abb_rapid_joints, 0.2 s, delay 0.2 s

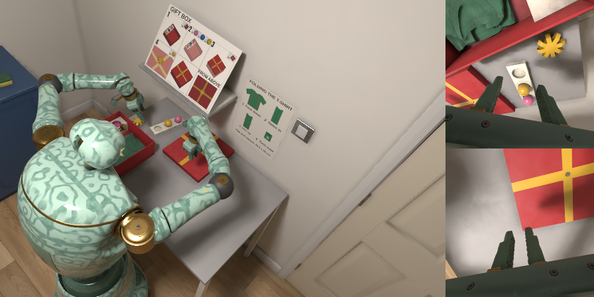R joints 106 17 -90 84 130 -111 12, 545 -54 939, 0 1 -100, 100 1 0, 19. L joints 101 65 -92 102 -111 77 -25, 560 312 909, 29 -25 -93, 64 76 -1, 55. Torso joints 240. Base. Camera -160 -599 2097, 56 32 -77, 65 -74 16
T_ROB_R: MoveAbsJ [106.1,17.5,-90.2,83.6,129.6,-110.9,11.8], vmax, fine, tool0;
T_ROB_R: g_MoveTo 18.8;
T_ROB_L: MoveAbsJ [101.5,65.4,-91.9,102.4,-111.1,77.2,-25.2], vmax, fine, tool0;
T_ROB_L: g_MoveTo 54.8;
Set_torso [240.0];
Set_base [0.0,0.0,0.0];

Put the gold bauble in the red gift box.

T_ROB_R: MoveAbsJ [106.0,17.4,-90.2,83.5,129.5,-110.9,11.7], vmax, fine, tool0;
T_ROB_L: MoveAbsJ [97.6,58.3,-91.9,94.7,-112.3,66.7,-16.1], vmax, fine, tool0;
Set_base [-0.1,0.1,0.0];
